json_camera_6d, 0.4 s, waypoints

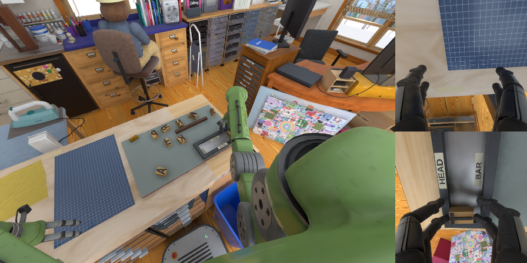R 176 14 826, 3 67 74, -52 -62 58, 59, tips 18 -38 146, 18 37 147, -18 32 146, -18 -31 145. L -499 373 512, 0 62 78, 90 -34 27, 126, tips 18 74 147, 18 -74 147, -18 -74 147, -18 74 147. Base. Head -26 51. Camera 701, 0 -62 -78
{"right": {"position": [0.176, 0.014, 0.826], "rotation": [-0.852, 0.408, -0.327, -0.522, -0.624, 0.582], "gripper": 0.059, "thumb": [0.018, -0.038, 0.146], "index": [0.018, 0.037, 0.147], "middle": [-0.018, 0.032, 0.146], "ring": [-0.018, -0.031, 0.145]}, "left": {"position": [-0.499, 0.373, 0.512], "rotation": [-0.436, -0.703, 0.562, 0.900, -0.341, 0.272], "gripper": 0.126, "thumb": [0.018, 0.074, 0.147], "index": [0.018, -0.074, 0.147], "middle": [-0.018, -0.074, 0.147], "ring": [-0.018, 0.074, 0.147]}, "base": [0.000, 0.000, 0.000], "head": [-0.451, 0.896]}

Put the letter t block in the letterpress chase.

{"right": {"position": [0.176, 0.014, 0.826], "rotation": [-0.853, 0.408, -0.326, -0.521, -0.624, 0.583], "gripper": 0.061, "thumb": [0.018, -0.039, 0.146], "index": [0.018, 0.039, 0.147], "middle": [-0.018, 0.034, 0.146], "ring": [-0.018, -0.036, 0.147]}, "left": {"position": [-0.500, 0.373, 0.512], "rotation": [-0.436, -0.703, 0.561, 0.900, -0.341, 0.272], "gripper": 0.126, "thumb": [0.018, 0.074, 0.147], "index": [0.018, -0.074, 0.147], "middle": [-0.018, -0.074, 0.147], "ring": [-0.018, 0.074, 0.147]}, "base": [0.000, 0.000, 0.000], "head": [-0.437, 0.895]}
